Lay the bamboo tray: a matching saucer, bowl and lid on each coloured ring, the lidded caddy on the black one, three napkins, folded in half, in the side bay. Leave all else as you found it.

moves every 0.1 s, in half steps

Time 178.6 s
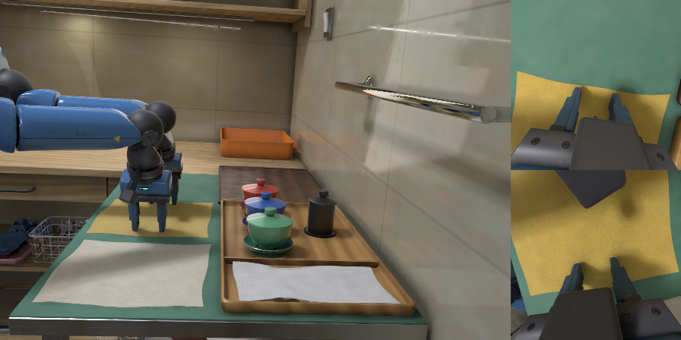C512 R451583494498594534600500504044e387515430 L448583544499594534600500504046e371518512

hold
R500506500500500500495 L500506500500500500494
hold
hold
hold
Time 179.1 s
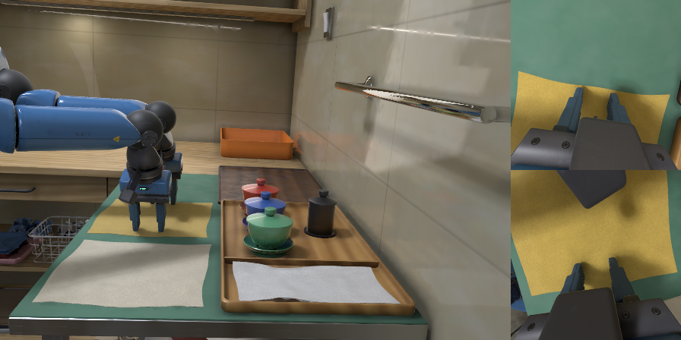C512 R451583494499594535600500504040e386515430 L448583544499594534600500504040e371518512

hold
hold
R500506500500500500494 L501506502500500500493
hold
hold
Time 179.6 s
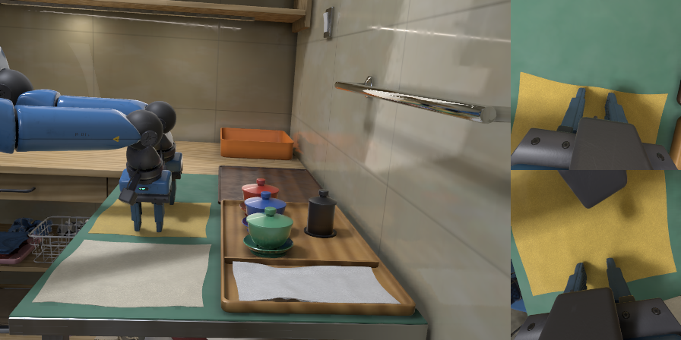C512 R451583494499594535600500504034e386516429 L448583544499594534600500504034e371518512

R502506499498500501493 L500506500500500500494
hold
hold
hold
R500506500500500500494 L501506502500500500493
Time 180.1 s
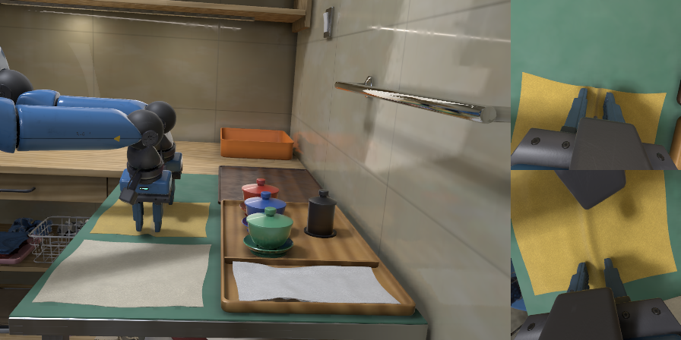C512 R451583494498594534600500504027e387515430 L448583544499594534600500504028e371518512

hold
R500506500500500500494 L501506502500500500494
hold
hold
R502506499500500500494 L500506500500500500494
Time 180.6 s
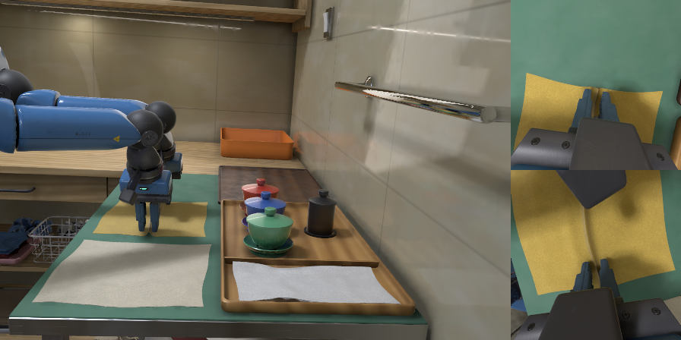C512 R451583494499594534600500504016e386515430 L448583544499594534600500504016e371518512

hold
R502506499500500500497 L500506500498500501497
hold
R500506500498500501504 L501506502500500500504
hold
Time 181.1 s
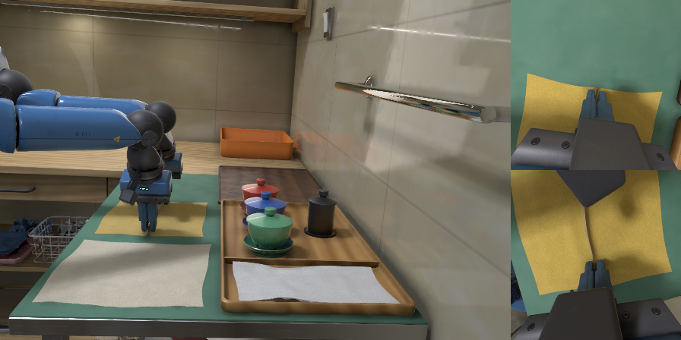C512 R451583494498594534600500504006e387515430 L448583544499594534600500504006e371518512

hold
hold
R500506500500500500500
L500506500
hold
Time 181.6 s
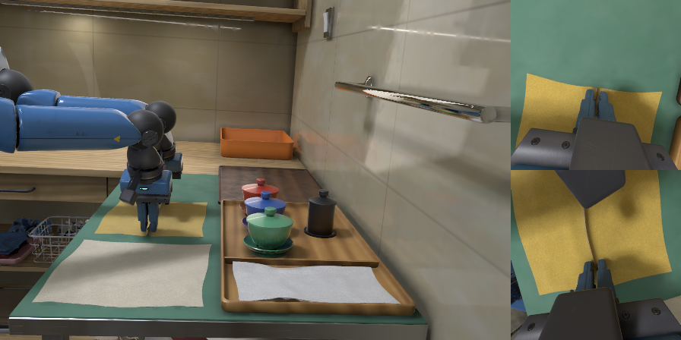C512 R451583494499594534600500504009e387515430 L449583544499594534600500504009e371518512

R500506500500500500497 L500506500500500500497
hold
hold
R500506500500500500505
L500506500500500500505
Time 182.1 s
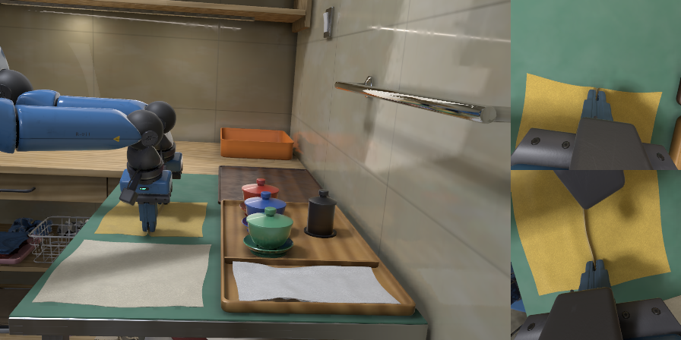C512 R451583494499594535600499504003e386515430 L448583544499594534600499504003e371518512

hold
hold
R500506500498500501495 L500506500499500503495
hold
hold
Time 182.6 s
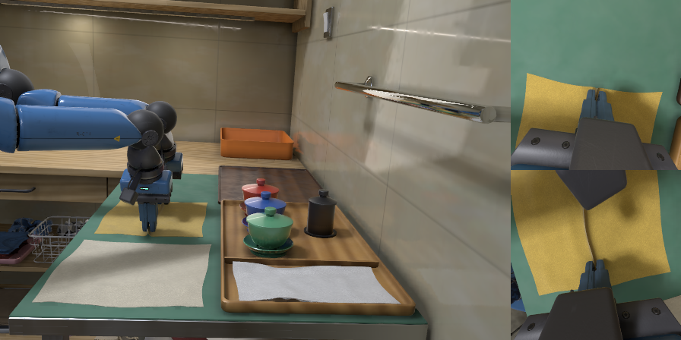C512 R451583494499594534600500504004e387515430 L449583544498594534600500504002e371517512

hold
R497506499
hold
hold
hold
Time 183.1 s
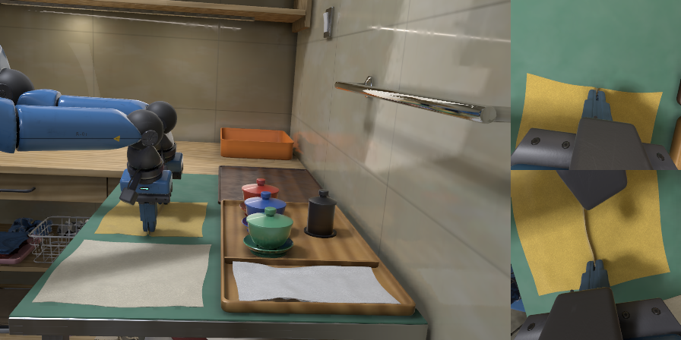C512 R451583494499594534600499504002e386515430 L449583544498594534600500504002e371517512

hold
hold
R497498499 L500498500
R497488499 L500488500
R500474500 L500474500
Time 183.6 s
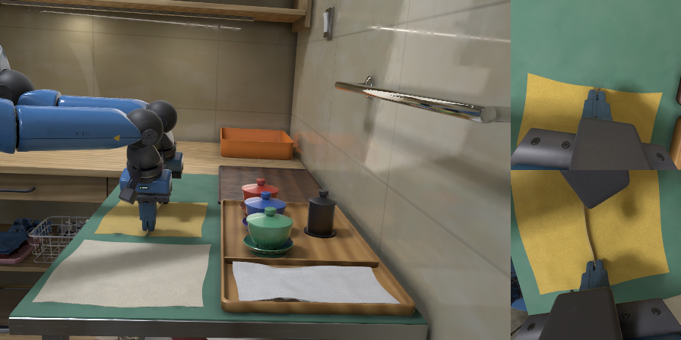C512 R451582494499594534600500504002e386516429 L449582544498594534600501504002e371518512

R500466500 L500466500502500499500
R500458500502500499500 L498460501
R499454498503500501500 L497454499
R499454498 L500454500
R500454500 L502454499
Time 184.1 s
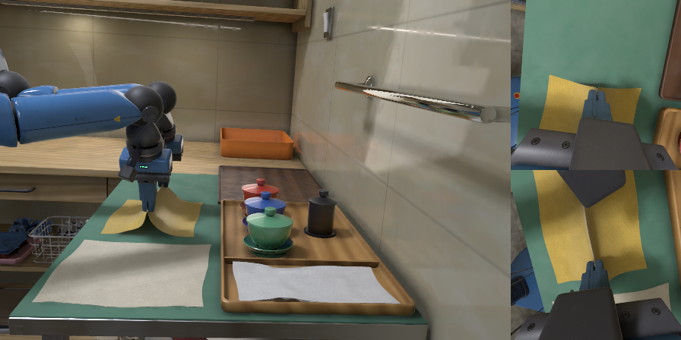C512 R451571494499594535600500504002e385517428 L449571544499594534600500504002e370518512

R500454500 L500454500502500499500
R499454498502502499500 L500452500
R497452499 L500452500503502501500
R497454499503502501500 L502452499503502501500
R499454498 L503454498502502499500
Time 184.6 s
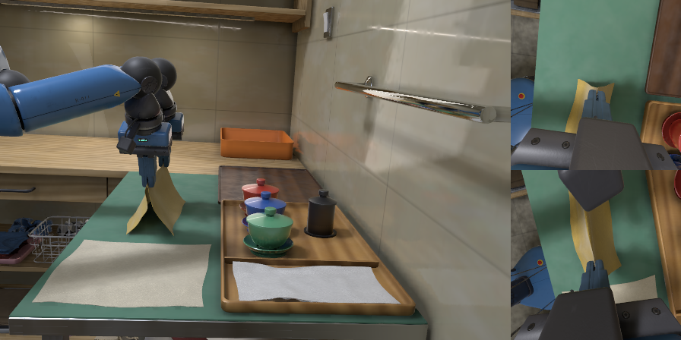C512 R450558494500593536600499503002e385517428 L449558544500593536600499503002e371518512

R497454495503502501500 L504456495503502498500
R495460487503506501500 L506460487502506496500
R490468476503512501500 L508466479502512496500
R485476467503514501500 L511476468504514495500
R484484461503516501500 L511484461503516493500
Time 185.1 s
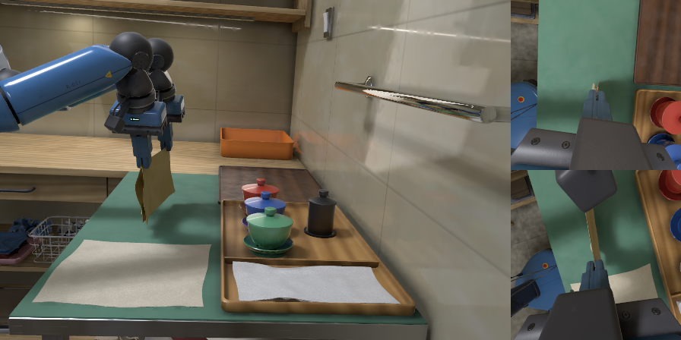C512 R448547489502592539600500495002e383519425 L451548539506592538600496495002e372517509

R482488457500518500500 L513488455500518493500
R484492458500518500500 L515490454500518493500
R485494460501518502500 L514494457501518495500
R484494461503518501500 L513496455501516495500
R483496459502516499500 L512496453499516494500
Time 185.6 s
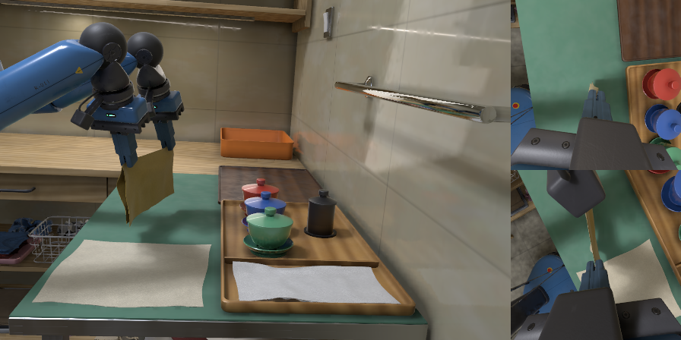C512 R444545478509591540597500477002e375525418 L455545526518591537597490478002e369519505

R483498459500516500500 L512494453499518494500
R484498461500516500500 L512496453500518493500
R485498463500516500500 L511498456500516493500
R485498463500518500500 L512498453500516496500
R486498464500518500500 L512498453500516496500
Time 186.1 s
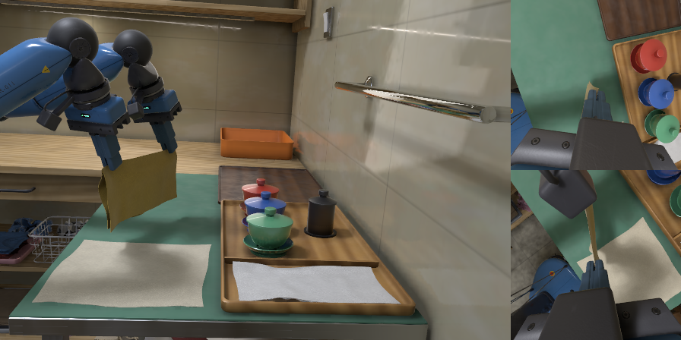C512 R439544467516591538593500462002e367529412 L458544513528590533592485463002e367520501

R484498465500516500500 L510498454499516494500
R484498465500514500500 L510500454497516495500
R486500469500514500500 L509498460498514497500
R490500476500512500500 L507498465500512496500
R493500481500508500500 L506500475500510496500
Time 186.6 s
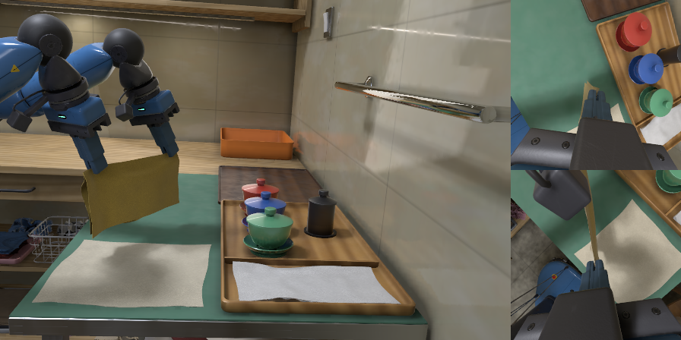C512 R436544458521591536586500450002e360531408 L460544501536589527585480451002e366521497

R495500487500506500500 L504500484499506498500
R496500493500504500500 L503500489
L501500497
hold
hold
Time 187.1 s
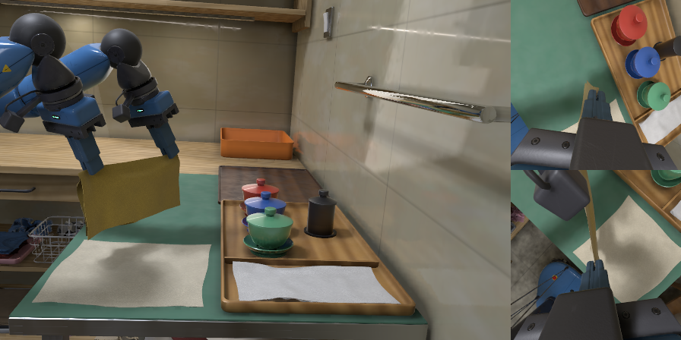C512 R435544456522591536585500447002e359531407 L461544499538589526583479449002e366521497

hold
hold
hold
hold
hold
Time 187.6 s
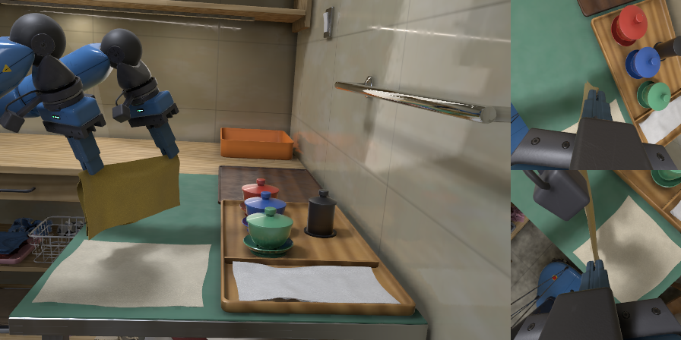C512 R435544456522591536585500447002e359531407 L461544499538589526583480449002e366521497

hold
B503500495
B508500485
R502500499 L501500502 B514499474
B519498464
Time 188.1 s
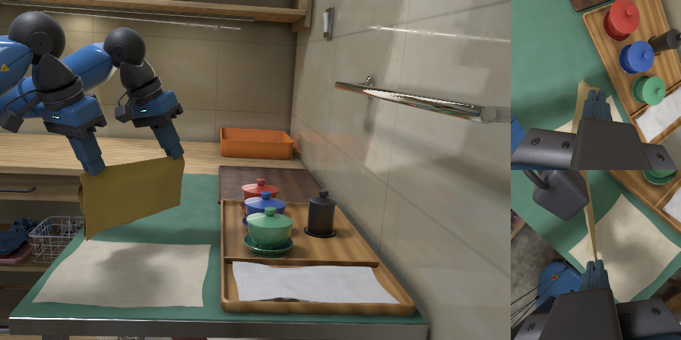C512 R438544451524591535583499444002e360531405 L466544493539589524581479445002e371521495

B524498455
B528498447
B531497442
B533497438
B533497436
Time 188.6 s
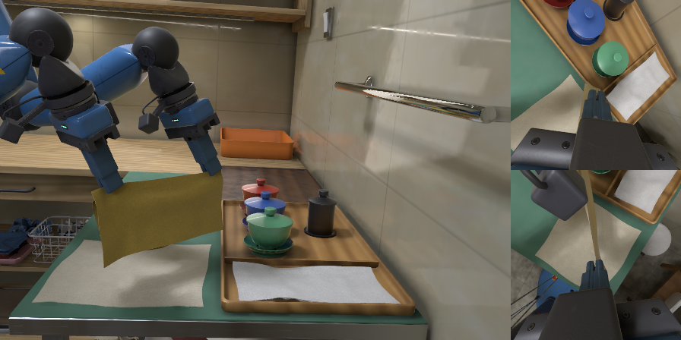C512 R452544426531591529569500428002e366531397 L488544461543589516568479430002e395521483

B533496437
B531496440
B529497444
B525498451
B521499460
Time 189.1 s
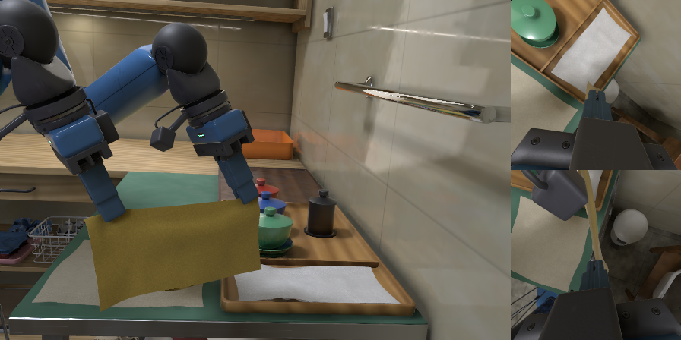C512 R461544396536591522552500414002e370531387 L503544422545589506551480416002e417521464

B516499470
B510500481
B504500492
hold
hold
